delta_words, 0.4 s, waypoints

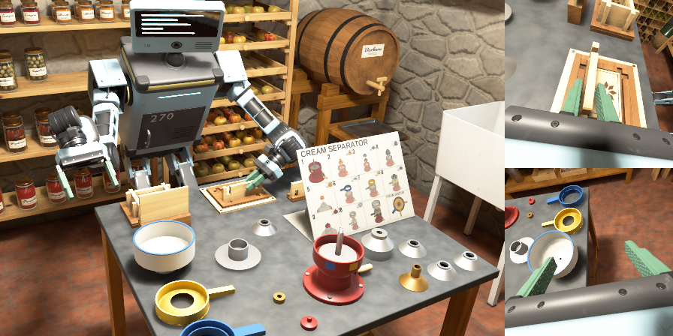R -387 644 1140, 47 65 -60, -79 0 -62, 110. L 21 833 1545, -74 54 -40, -47 0 88, 23. Base. Camera 892, 2 44 90, 100 -5 0

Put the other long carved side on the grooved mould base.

R right 0 L right 0 tipaway 0 open 18 B500500500
